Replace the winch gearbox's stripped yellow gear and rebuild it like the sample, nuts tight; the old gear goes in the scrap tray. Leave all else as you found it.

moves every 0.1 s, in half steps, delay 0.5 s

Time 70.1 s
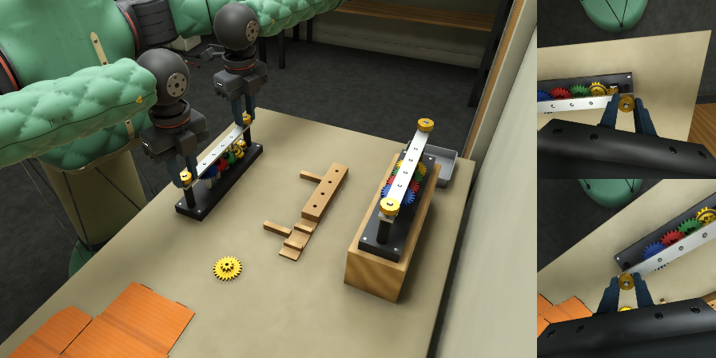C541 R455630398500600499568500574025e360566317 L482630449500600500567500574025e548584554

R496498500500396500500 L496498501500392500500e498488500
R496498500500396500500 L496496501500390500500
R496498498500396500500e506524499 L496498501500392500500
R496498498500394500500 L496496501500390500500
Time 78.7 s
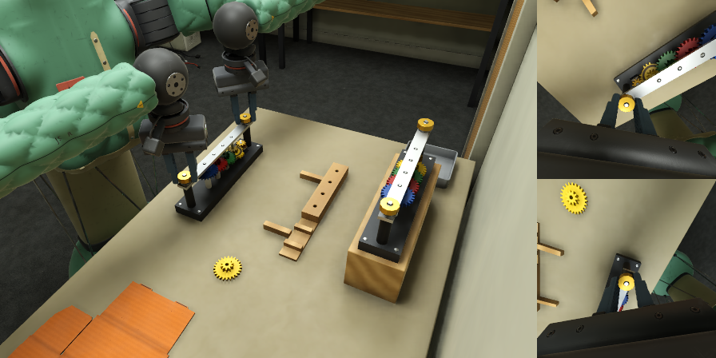C541 R455630399500600501404500472025e362582314 L482629448500600500411500455025e546573556

R500496500500390500500 L494496501500390500500
R500496500500396500500e506516501 L494496499500394500500e499488496
R500496500500438498500 L494496499500436500500
R500496500500478498500 L494496499500476500500
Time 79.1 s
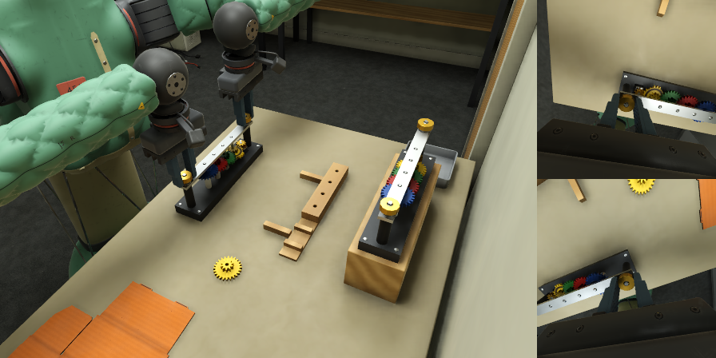C541 R455630398500600500457500410025e363586314 L482629448500600500474500403025e546570556

hold
hold
R500496500500500498510 L494496499500500500510
hold
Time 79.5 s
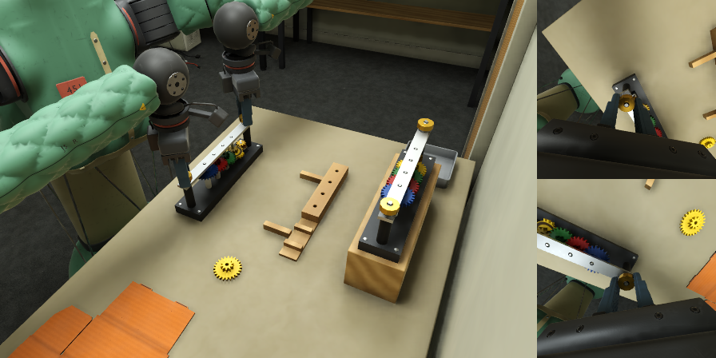C541 R455629398500600500526500404025e363588314 L482629449500600500543500410025e545568556

hold
hold
R498498502500510500500 L498498502498506500500
R496498501500548500500 L498498502500546500500
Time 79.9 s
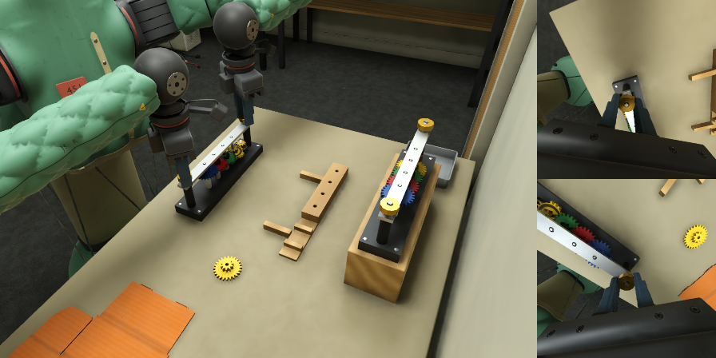C541 R455629398500600500536500407025e363588314 L482629449500600500552500415025e545568557

R496498500500588500500 L498498500500588500500e505514495
R498498500500606500500 L496498500500608500500
R498496500500608500500e500484502 L496496500500608500500
R498498502500612500500 L498496500500612500500e505516495
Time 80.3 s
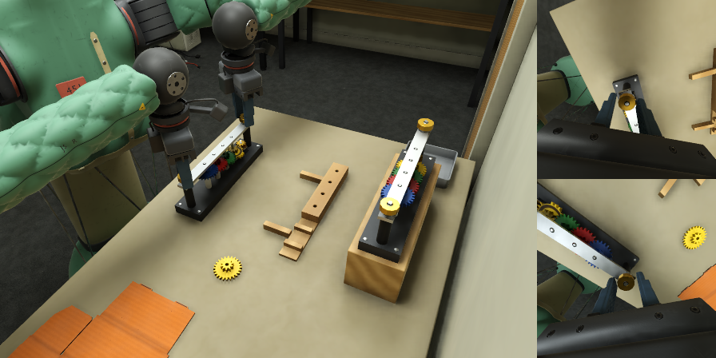C541 R455629398500600500536500407035e363588314 L482629448500600500552500415035e545568556

R496498501500610500500 L498498500500610500500
R496496500500610500500 L498498502500610500500
R498498500500612500500e500486502 L498498500500610500500e503516494
R498498500498608500500 L496498500500608500500
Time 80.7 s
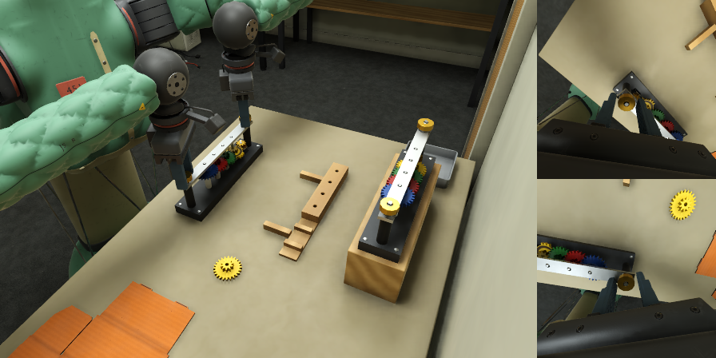C541 R455629398500600500482500402035e363587314 L482629448500600500500500400035e546570556

R498496500498608500500 L496496500500610498500
R498496500500610500500e500484502 L498496500500610498500e505514493
R498498502500612498500 L498498500500610500500
R496496501500608498500 L496496500500608500500e505516495
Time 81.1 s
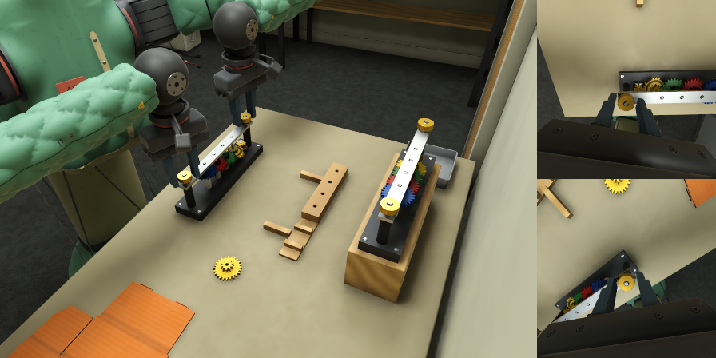C541 R455629398500600500414500449035e362582314 L482629449500600500425500434035e546574556

R496498500500608500500 L496498501500610500500
R498496500502610500500e500482504 L498498500500610500500e503516494
R498498500502612500500 L498498500500610500500
R498496500500610500500 L496496500500610500500e505516495
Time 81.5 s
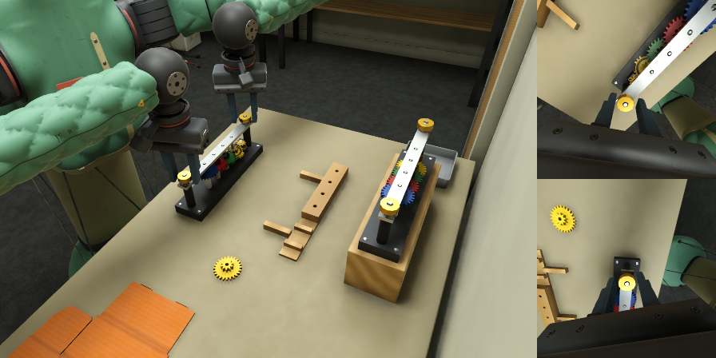C541 R455629398500600500404500530035e362578315 L482629448500600500401500512035e547576555

R498498502500610500500 L496496500500610500500
R498496502500610500500e500480504 L498496500498610500500e502514496
R496498500500610500500 L498498502500610500500
R498496500500612500500e500480504 L498498502500612498500
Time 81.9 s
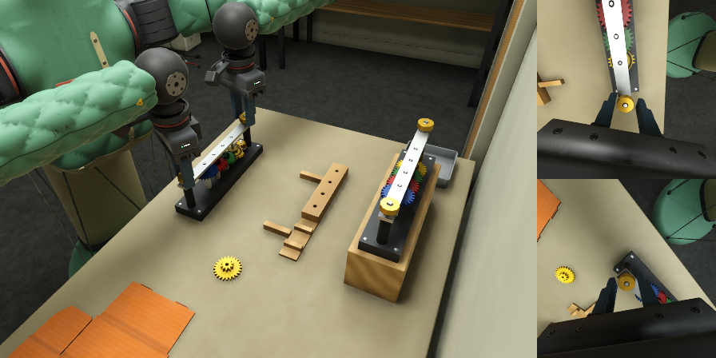C541 R455629398500600500457500590035e361573315 L482629448500600500442500581035e547579555

R498498500500610498500 L498498500500610500500
R498498500500608498500e499478506 L496496500500610500500e502514496
R496498500500608500500 L496498500498608500500
R496494500500610500500 L498496500498610500500e500514496
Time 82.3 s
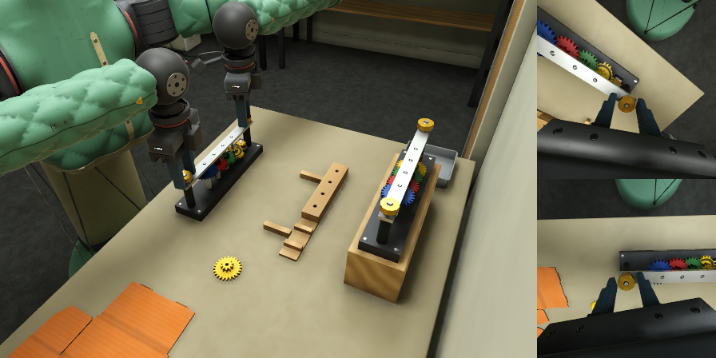C541 R455629398500600500538500592035e360568316 L482629448500600500520500598035e548582555

R498496502500602500500 L498498500500602500500
R498498502500562500500 L498496500500562500500
R498498500500520500500 L498498500500520500500
hold
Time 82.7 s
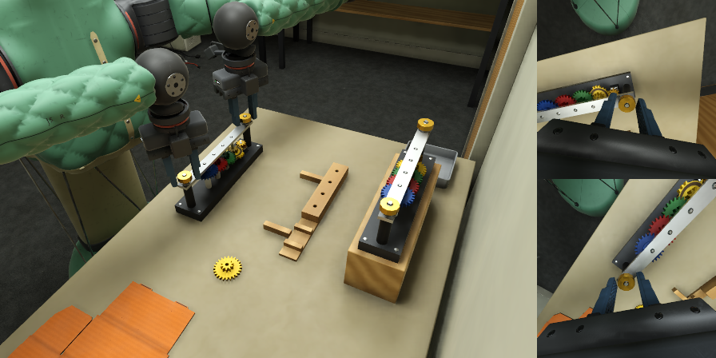C541 R455630398500600500594500533035e360562317 L482629449500600500587500550035e548584554

hold
hold
hold
R496496500
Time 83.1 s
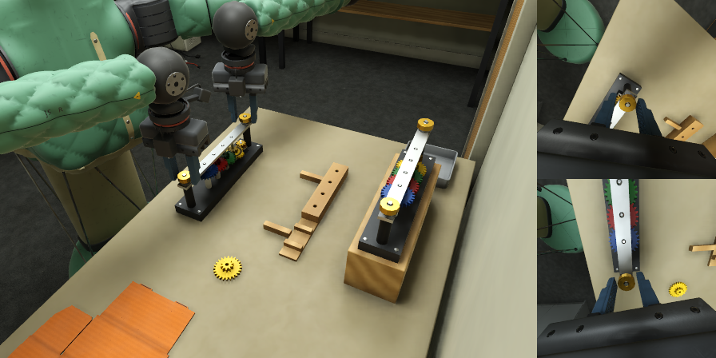C541 R455629399500600500594500465035e359558319 L482629449500600500599500483035e548587554

R494496499
hold
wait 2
R498496502500500500465 L498496500500500500465
hold
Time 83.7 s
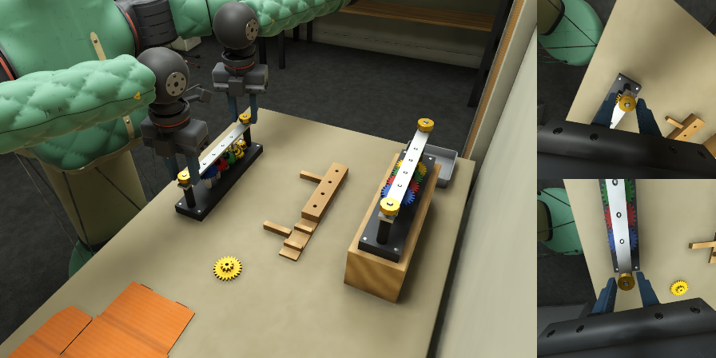C541 R455629398500600500593500464035e359558319 L482629448500600500598500482035e548587554

R498498500
hold
R496498500500476500500 L494498501500476498500
R496498500500432500500e505520495 L494498501500432498500e500492498
R496498500500400500500 L494498501500400500500
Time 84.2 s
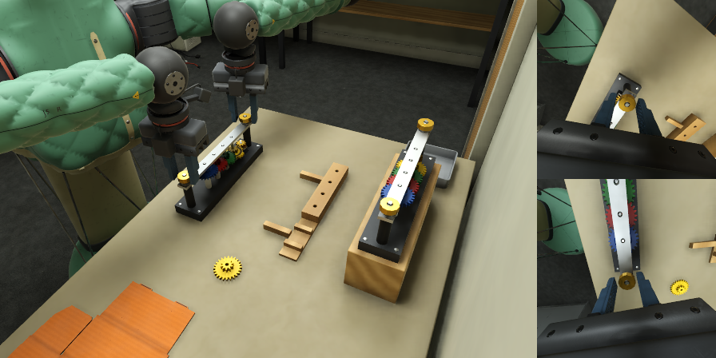C541 R455629398500600500593500464028e359558319 L482629448500600500598500482029e548587554

R496498500500390500500e505532491 L494498501500390500500
R496498500500390500500 L494498501500390500500
R496498500500388500500 L494498501500388500500e500488502
R496498500500392500500 L494498501500390500500
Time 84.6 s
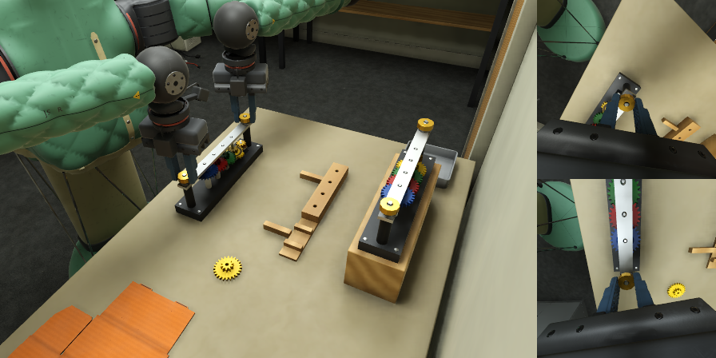C541 R455629398500600500598500478025e359558318 L482629448500600500600500496025e548587554

R496498500500388500500e507530495 L494498501500386500500
R496498500500388500500 L494498501500388500500
R496498500500390500500e507530495 L494498501500390502500e498490500
R496498500500390500500 L494498501500388502500
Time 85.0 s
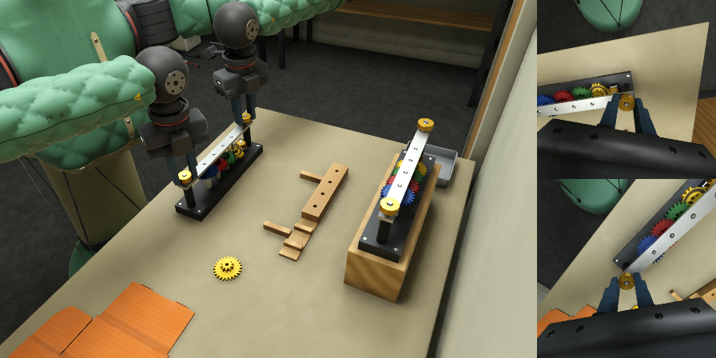C541 R455629398500600500583500556025e359563317 L482629448500600500571500570025e548584554

R496498500500388500500e508528497 L494498501500388500500
R496498500500388500500 L494498499500390502500
R496500500500390500500 L494498499500390502500e498490500
R496500500500392500500 L494498499500390500500
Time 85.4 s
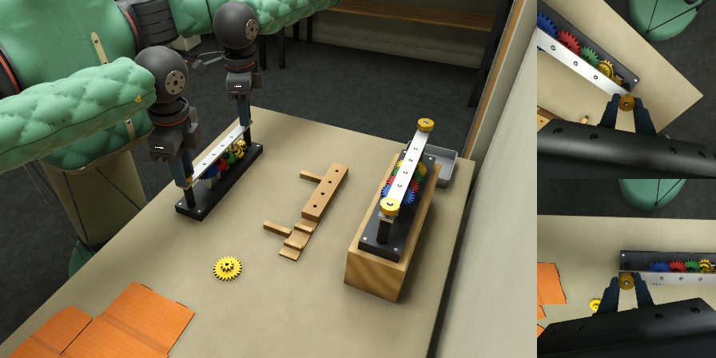C541 R455629398500600500513500599025e360569316 L482629448501600500495500600025e548581555

R496500500500388500500e508524499 L494498499500386500500
R496500500498390500500 L494496499500390500500
R496500500498390500500 L494496499500390500500e500490500
R496500500500388500500 L494496499500386500500
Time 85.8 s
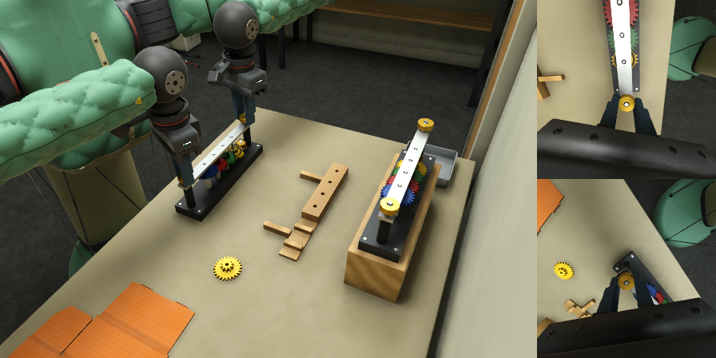C541 R455629398500600500435500576025e361574315 L482629449500600500423500564025e547579555

R496500500500388500500e508524499 L494496499500388500500e500488502
R496500500500390500500 L494496499500390500500
R496500500500390500500 L494496499500390500500e500492500
R496500500498390500500 L494496499500390500500
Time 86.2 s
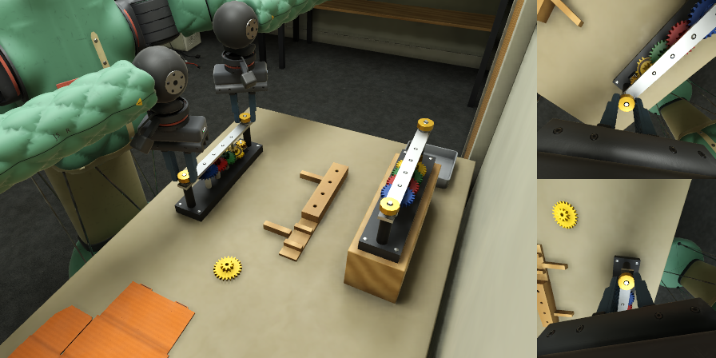C541 R455629398500600500400500503025e361579314 L482629449500600500401500485025e547576555

R498500500498388500500e508522499 L496496500500388500500e498488502
R498500500500390500500 L496496500500388500500
R498500500500390500500 L496496500500390500500e498488500
R496500500498416500500 L494496499500416500500
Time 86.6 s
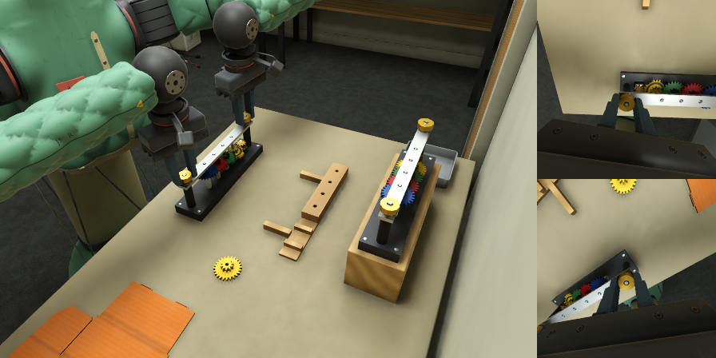C541 R455629398500600500431501428025e362583314 L482629449500600500445500416025e546572556

R496500500500460500500 L494496499500460500500
hold
hold
R498500500500502500510 L496498501500500500510
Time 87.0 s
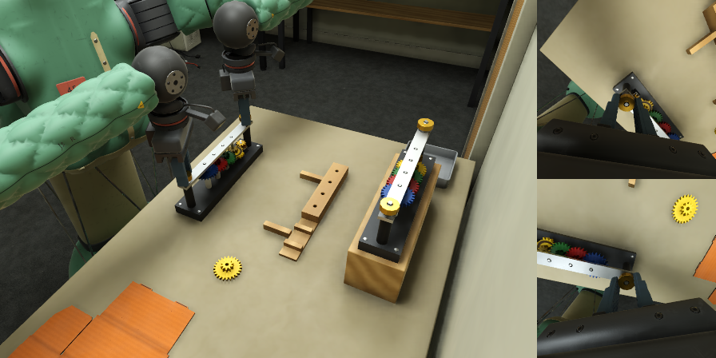C541 R455629398500600500508500400025e363587314 L482629448500600500527500404025e545569556

hold
hold
L496496500
R498498502500508500500 L498496500500508500500
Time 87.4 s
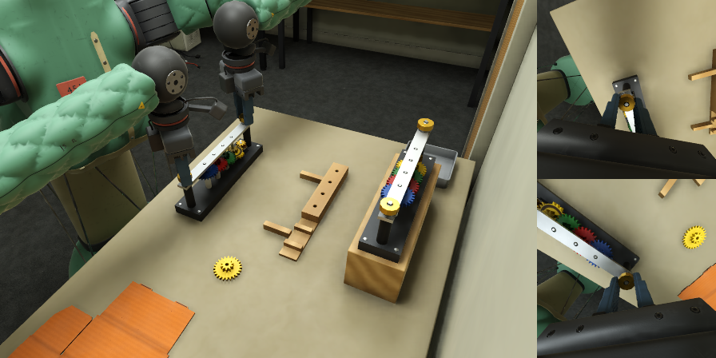C541 R455629398500600500536500407025e363589314 L482629448500600500552500415025e545567556

R498498502500546500500e500494500 L498496500500548500500
R496498500500588500500 L498498500500588500500
R496496500500608500500e498486500 L496498500500606500500e505516493
R498496502500610500500 L496498500500610500500
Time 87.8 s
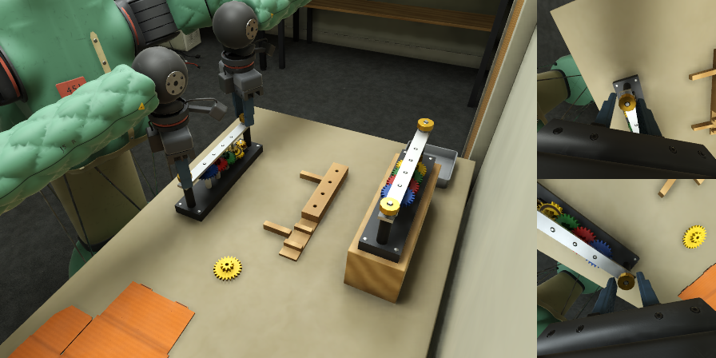C541 R455629398500600500536500407035e363589314 L482629448500600500552500415035e545568557

R498496502500610500500e500486502 L498496500500610500500e505514495
R498498500500610500500 L498498502500610500500
R498498500500610500500e500486502 L498498502500610500500
R498498500500610500500 L498498500500610500500
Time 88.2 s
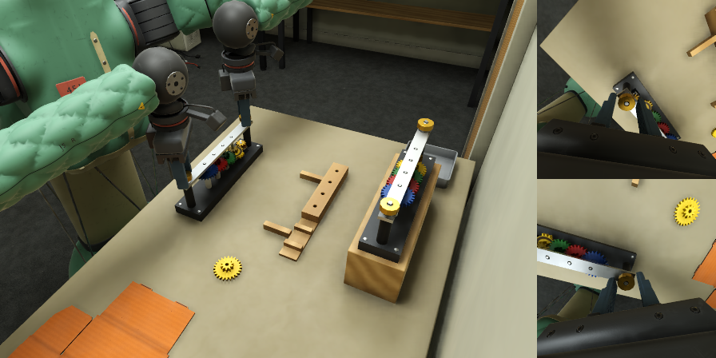C541 R455629398500600500491500400035e363588314 L482629448500600500510500400035e545569556

R498496500500608500500 L498496500500608500500e503512492
R496498500500610500500 L496496500500610500500
R496496500500612500500e498484502 L496496500498612500500
R498498502500608500500 L496498500498608500500
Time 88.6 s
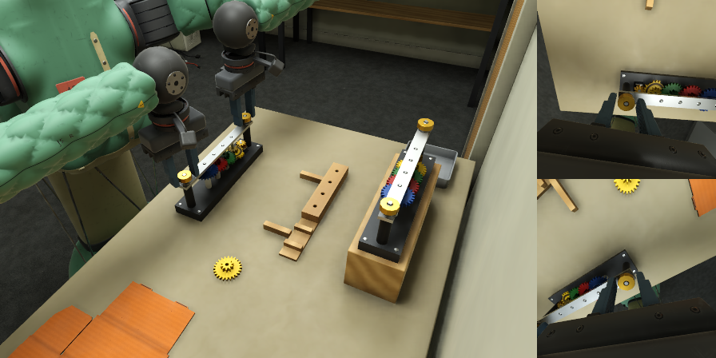C541 R455629398500600500420500440035e363583314 L482629449500600500432500426035e546572556

R498496502500608500500e502482502 L498498500500608498500e503514492
R498498500500612500500 L498498500500612498500
R498498500500610500500e498482502 L496496500500610500500
R498498500500610500500 L498498500500610500500e503516494
